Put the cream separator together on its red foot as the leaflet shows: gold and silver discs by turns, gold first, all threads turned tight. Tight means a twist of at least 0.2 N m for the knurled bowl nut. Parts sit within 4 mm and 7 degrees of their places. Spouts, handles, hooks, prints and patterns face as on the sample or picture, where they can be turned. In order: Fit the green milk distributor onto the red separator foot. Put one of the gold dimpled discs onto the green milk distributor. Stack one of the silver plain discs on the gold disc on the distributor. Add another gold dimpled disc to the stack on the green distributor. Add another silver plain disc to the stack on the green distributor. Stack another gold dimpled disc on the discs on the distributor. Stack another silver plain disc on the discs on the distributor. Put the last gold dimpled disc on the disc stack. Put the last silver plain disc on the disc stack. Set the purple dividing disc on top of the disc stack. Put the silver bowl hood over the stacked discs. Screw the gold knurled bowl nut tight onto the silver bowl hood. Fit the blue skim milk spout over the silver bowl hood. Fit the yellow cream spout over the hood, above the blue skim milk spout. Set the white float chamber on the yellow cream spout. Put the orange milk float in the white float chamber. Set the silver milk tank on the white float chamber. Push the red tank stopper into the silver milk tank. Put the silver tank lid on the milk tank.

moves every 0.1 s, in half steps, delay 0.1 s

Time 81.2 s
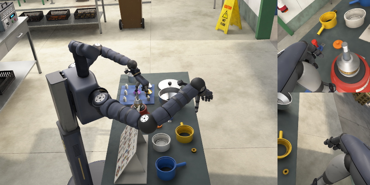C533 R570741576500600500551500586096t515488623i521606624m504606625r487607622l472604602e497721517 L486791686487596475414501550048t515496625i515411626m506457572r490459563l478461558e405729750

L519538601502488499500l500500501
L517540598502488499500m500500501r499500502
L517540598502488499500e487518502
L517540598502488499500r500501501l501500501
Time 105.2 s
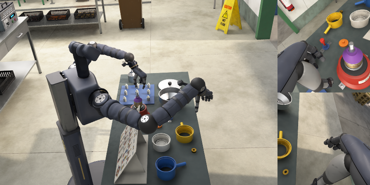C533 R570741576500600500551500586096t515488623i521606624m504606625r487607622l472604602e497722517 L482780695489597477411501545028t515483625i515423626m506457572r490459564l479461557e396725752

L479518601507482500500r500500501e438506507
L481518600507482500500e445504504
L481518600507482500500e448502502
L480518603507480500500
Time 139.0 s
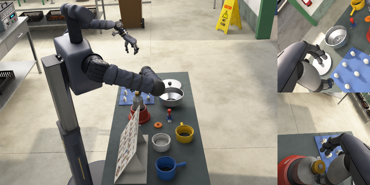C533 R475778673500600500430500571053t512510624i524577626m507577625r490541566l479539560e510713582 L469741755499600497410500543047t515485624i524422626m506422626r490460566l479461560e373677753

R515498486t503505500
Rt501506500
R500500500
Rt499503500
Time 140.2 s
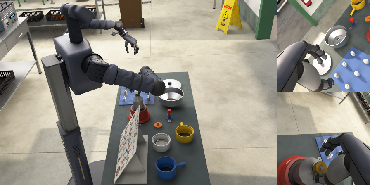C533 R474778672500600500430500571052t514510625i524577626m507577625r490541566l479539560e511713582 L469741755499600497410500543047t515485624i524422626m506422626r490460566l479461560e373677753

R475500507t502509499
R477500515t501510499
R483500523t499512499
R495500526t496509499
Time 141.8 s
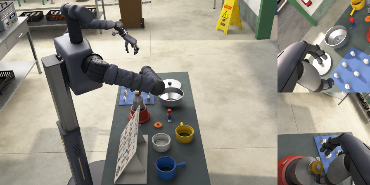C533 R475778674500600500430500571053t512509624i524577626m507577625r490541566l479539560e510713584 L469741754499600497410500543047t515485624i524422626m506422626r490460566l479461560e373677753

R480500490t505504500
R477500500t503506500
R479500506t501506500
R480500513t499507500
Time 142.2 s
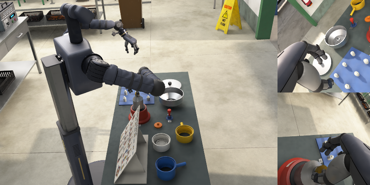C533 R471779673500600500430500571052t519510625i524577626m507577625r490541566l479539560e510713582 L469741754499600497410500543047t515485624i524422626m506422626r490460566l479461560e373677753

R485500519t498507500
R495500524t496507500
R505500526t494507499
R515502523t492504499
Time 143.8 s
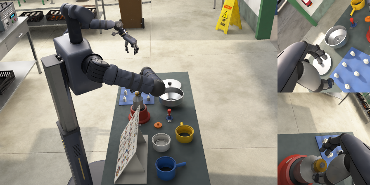C533 R476779671500600500430500571052t516511625i524577626m507577625r490541566l479539560e511713581 L469741755499600497410500543047t515485624i524422626m506422626r490460566l479461560e373677753

Rt499505500
Rt498504500
R500500500
Rt499505500i500493500m500494500
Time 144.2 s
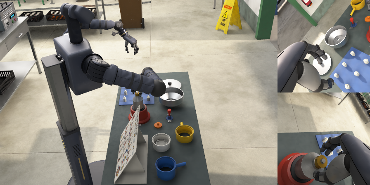C533 R478779670500600500430500571046t516516625i524577626m507577625r490541566l479539560e511712579 L469741755499600497410500543047t515485624i524422626m506422626r490460566l479461560e373677753

R500500500500498500500t500512500i500487500m500488500
Rt500512500i500488500m500488500
R500500500500502500500t500510500m500495500
R500500500500510500500t500500499
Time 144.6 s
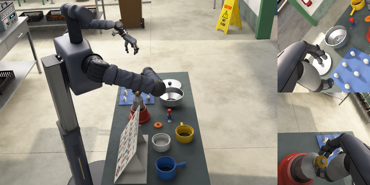C533 R478779670500600500429500571026t515525625i524566626m507566625r490541566l479539560e511712580 L469741755499600497410500543047t515485624i524422626m506422626r490460566l479461560e373677753

R499500498500518500500t500508497i499495498m499497498r500500499l500500499
R499500498500532500500t501517495i498491497m499492497r500500497l500500497e497508480
R500500500499556498500t503523493i498489496m499489496e479540463
R500500500499574498500t504527491i498487496m500487495r500500497l501500497e455578451
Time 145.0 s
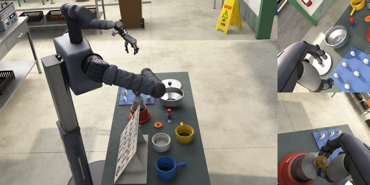C533 R477779670500600500444500583023t513527624i524563625m506566625r490541564l479539558e511713577 L469741755499600497410500543047t515485624i524422626m506422626r490460566l479461560e373677753

R503500500500588500500t507527491r500500497l501501498e440592455
R506502501499598498500t511526491m499485494l501501498
R508502501500606497500t515522493i498492497m499486494r500500497l500500498
R511500502500610497500t520517496i497494498m499488496l500500498
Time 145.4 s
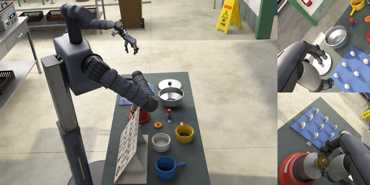C533 R476779670499600499505501600018t503530622i525560624m507567625r490541561l479540555e500730569 L468741754499600497410500543047t515485624i524422626m506422626r490460566l479461560e373677753

R510500500498614497500t520514497i497496499m499490497r500501497l500500498
R509500498498614497500t515512497m499491497l500501498
R508502497498616497500t514510498e420548573
R497502500499614498500t512508499i497493498m500495499r499501498l500501499e424534585
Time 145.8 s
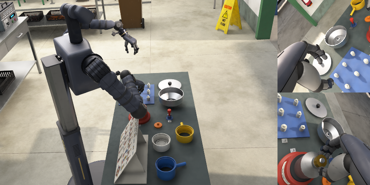C533 R479779670499600500583501555019t509529623i524565626m506561623r490542557l479541552e479747579 L469741754499600497410500543047t515485624i524422626m506422626r490460566l479461560e373677753

R491500504500592497500t511506499i498492497m500501500l500501499
R490498510499548498500t511506499i499493498m500502501r499501499
Rt508504500i500495499m500502501
Rt508505499i499494498 L498500504
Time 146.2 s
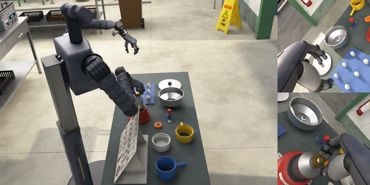C533 R479779669500600500599500515017t507530623i524565626m506561623r490542556l478542551e471750588 L469741754499600498410500543047t515485624i524422626m506422626r490460566l479461560e373677753

Ri499493498
Rt510504500
Rt505502500i500497499
R493500510500494500500t501500500i500499500 L500502500
R493500510500484500500t500499500i500501500m500501500
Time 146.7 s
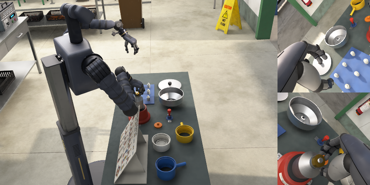C533 R479779669500600500599500515018t506530623i524565626m506562624r490542556l478542551e470750588 L469741754499600498410500543047t515485624i524422626m506422626r490460566l479461560e373677753

R494500509501468502500t501497500i500502500m500503500
R496500505501446502500t501496500i500503500m500504500
R498500504501424502500t503494501i500506500m500507500r500499502l500499501e562474446 L500498500
R498498501500412500500t506494502m500508501r500499504l501498503
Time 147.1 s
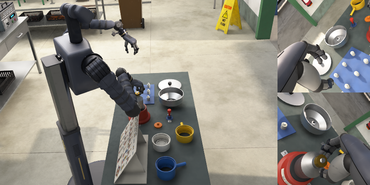C533 R478779671500600500586500550028t507525623i524569626m506567624r490542556l478542551e478748581 L468741755499600497410500543047t515485624i524422626m506422626r490460566l479461560e373677753

R500500500501408502500t506497502l501497504
R500500500501424502500t505499501m500502501r500499506l501499505e559458452
R499498498503460500500t503500500
Rt502500500i500499500r500499505l500500503
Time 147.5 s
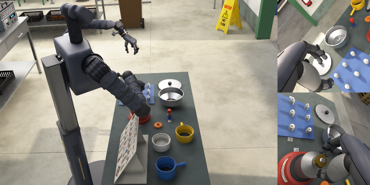C533 R478778670501600500551500586035t513522625i524573626m506572626r490540563l479539557e490740572 L469741754499600497410500543047t515485624i524422626m506422626r490460566l479461560e373677753

Rr500500502
Rt501500500r500500502l500500502
Rt501506500i500494500m500495500
R500502503498498501500i500494500
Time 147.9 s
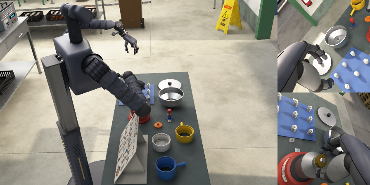C533 R478778670500600500551499586033t514523625i524570626m506571626r490540566l478539559e490740572 L469741755499600497410500543047t515485624i524422626m506422626r490460566l479461560e373677753

Ri500493500m500494500
R498500501500500500500t500500499i500494500m500494500
R498500501500506500500t501507499i499496499m500497499
R499500498500518500500t502523493i498489496m500491496r500500498l501500498
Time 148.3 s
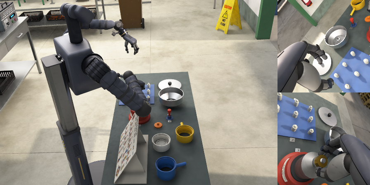C533 R478779671500600500551500586025t514525624i524565626m506565626r490540566l478539559e490740572 L469741755499600497410500543047t515485624i524422626m506422626r490460566l479461560e373677753

R499500498500528500500t505537485i497483493m500486492r500500497
R500500500500538500500t506537484i497482493m499484492l501500497
R500498500500544500500t507535485i497482493m499483492r500500497
R503498500499542498500t508534486i497483494r500500497l501500498
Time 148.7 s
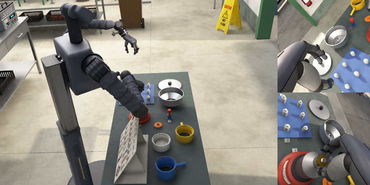C533 R477779671499600500569500573021t511528624i524564625m506566625r490540563l479540557e485744575 L469741755499600497410500543047t515485624i524422626m506422626r490460566l479461560e373677753

R504498499499536498500t509532488l500500498
R503498498499528498500t512530489i497486495m499483493r500500497l500500498e486508521 L502500499
R504498495499520498500t513527490i497489496m498486494l500500498
Rt515525492i497491497m498487495r500501497l500501498
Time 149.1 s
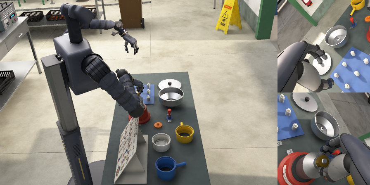C533 R477779671500600500584500555020t507529623i525562625m508567625r490540560l479540554e479747580 L469741755499600497410500543047t515485624i524422626m506422626r490460566l479461560e373677753

R504498495500504500500t515522493m498488495l500501498
Rt516522494i498492498m499486495r500501498l500501498
Rt516521494r500501498
Rt508512497i499495498m499492497r500500499
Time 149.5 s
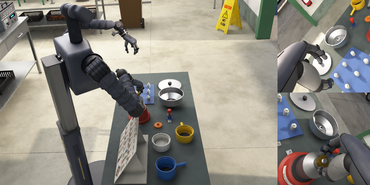C533 R477779671500600500585500553021t511529624i525562625m507567625r490541557l478541552e479747581 L469741755499600497410500543047t515485624i524422626m506422626r490460566l479461560e373677753

R505500496500500500500t499501500i499499500m500499500r500500501l500500501
Rt497499500i499501500m500501500
R504500495499502498500t498498500i500503500m500503500r500500501
R506488491t499497499i500504499m500504499
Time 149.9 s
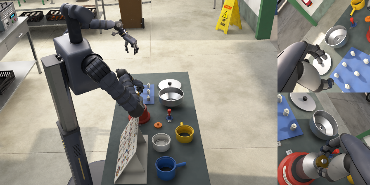C533 R477779671500600500585500553025t509526624i525564626m507569626r490541558l478541552e479747581 L469741755499600497410500543047t515485624i524422626m506422626r490460566l479461560e373677753

R511462484t500493499i500508499m500507499r500499502l500500501
R522456466501494502500t503490500i499511500m500508500r500499504l501499504
R537482437502484503500t505493500m499504500l500500503
R551508416504476505500t505497501i499505501r500499503l500500503e539466377
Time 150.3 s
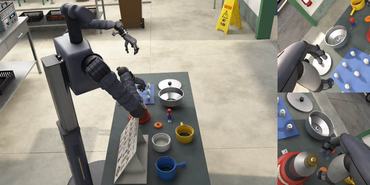C533 R481772666500600501583500555042t511518624i524575625m507576625r490540561l478540555e481746578 L469741755499600497410500543047t515485624i524422626m506422626r490460566l479461560e373677753

R557522409505474506500r500500502l500500502e537452361
R557524409506474505500i500499500r500500502e529442363
R555524410506474505500r500500502l500500502e518432368
R556526412505474506500r500500502e512422380
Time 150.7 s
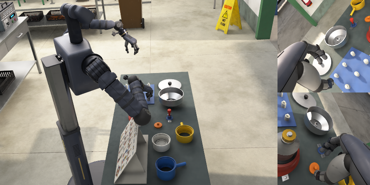C533 R493777647496600504571500570044t514517624i524577626m506576625r490540564l478540557e489737551 L469741754499600497410500543047t515485624i524422626m506422626r490460566l479461560e373677753

R556526412505474506500l500500501e507416394
R555526410506474505500r500501502l501499501e504414409
R555524410506472505500
R552524410506474505500
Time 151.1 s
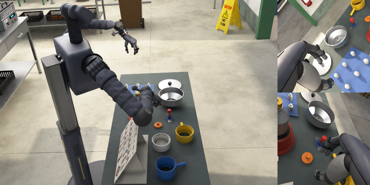C533 R506783625490599506553500585044t514517625i524576626m506576625r490540566l479540559e491715524 L469741755499600497410500543047t515485624i524422626m506422626r490460566l479461560e373677753

R545524410505474506500
R537522414504476505500
R528520421504478505500
R520520427504480505500
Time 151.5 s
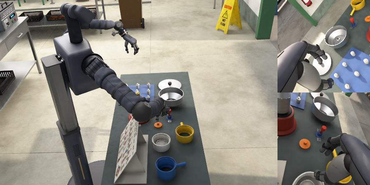C533 R514788606486599506538500593044t514517625i524576626m506576625r490540566l479539559e491701516 L469741755499600497410500543047t515485624i524422626m506422626r490460566l479461560e373677753

R514520426504480505500
R509520420502480506500
R506520415502478506500
R503522408502474506500
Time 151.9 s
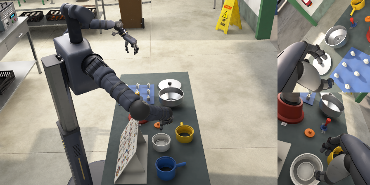C533 R517792591482598505526500597044t514517625i524576626m506576625r490540566l479539559e489697512 L469741755499600497410500543047t515485624i524422626m506422626r490460566l479461560e373677753

R501522402502472506500
R501524399502472506500
R501524399502472506500
R501526399502472506500
